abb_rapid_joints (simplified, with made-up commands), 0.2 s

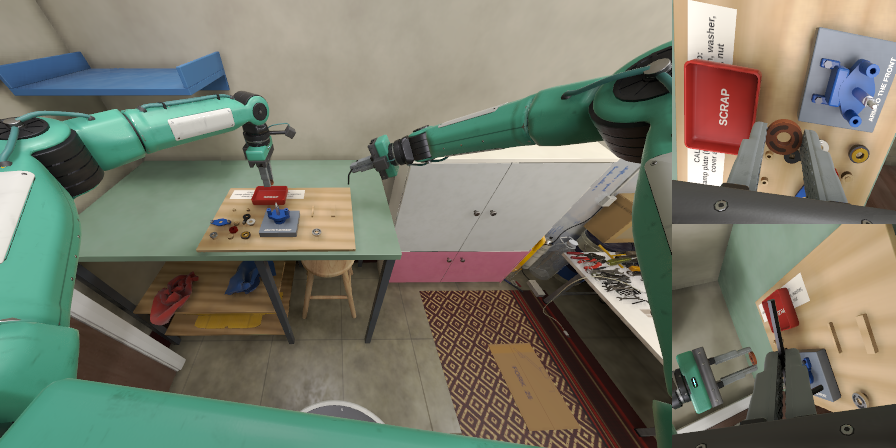R joints 117 11 -146 71 -141 -38 -14, 762 20 176, 21 84 -50, -11 -48 -87, 4. L joints 103 37 -105 72 103 -87 -50, 716 289 142, -1 -1 -100, -99 -12 1, 29. Torso joints 581. Camera 139 10 535, 71 8 -70, 11 -99 0
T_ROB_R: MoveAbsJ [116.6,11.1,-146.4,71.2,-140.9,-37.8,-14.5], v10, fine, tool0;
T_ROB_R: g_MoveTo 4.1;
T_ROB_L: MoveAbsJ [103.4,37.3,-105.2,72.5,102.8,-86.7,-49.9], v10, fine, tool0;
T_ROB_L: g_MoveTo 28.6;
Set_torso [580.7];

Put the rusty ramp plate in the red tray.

T_ROB_R: MoveAbsJ [116.7,11.2,-146.3,71.3,-140.9,-37.8,-14.5], v10, fine, tool0;
T_ROB_R: g_MoveTo 0.0;
T_ROB_L: MoveAbsJ [100.7,32.8,-104.3,58.6,102.3,-87.3,-58.8], v300, fine, tool0;
T_ROB_L: g_MoveTo 19.6;
